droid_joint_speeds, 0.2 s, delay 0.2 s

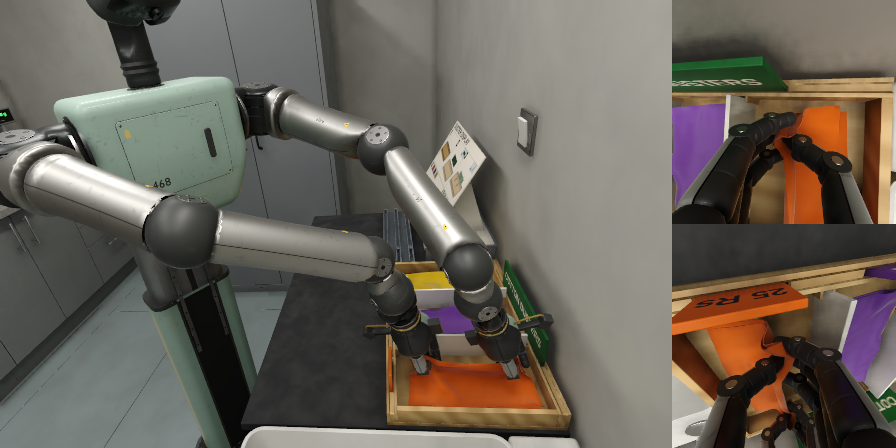R joints 80 -14 -116 52 -44 10 37, 558 206 58, 6 35 -93, -59 77 25, 0, tips 0 -8 145, 23 -3 144, 0 9 149, -23 -1 145. L joints 82 11 -124 43 -67 -6 -107, 691 311 55, 15 42 -89, 59 -77 -26, 0, tips 0 6 144, 23 4 144, 0 -11 148, -23 0 145. Torso joints 870. Base. Camera 879 -278 682, -67 59 -45, 70 71 -11

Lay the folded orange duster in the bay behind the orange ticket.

[0.00, 0.00, 0.00, 0.00, 0.00, 0.00, 0.00, 1.00, 0.000, 0.000, 0.000, 0.000, 0.000, 0.000, 0.000, 0.000, 0.000, 0.000, 0.000, 0.000, -0.02, -0.04, -0.02, -0.08, -0.02, 0.03, -0.03, 1.00, 0.000, 0.000, 0.000, 0.000, 0.000, 0.000, 0.000, 0.000, 0.000, 0.000, 0.000, 0.000, -0.001, 0.000, 0.000, 0.00]
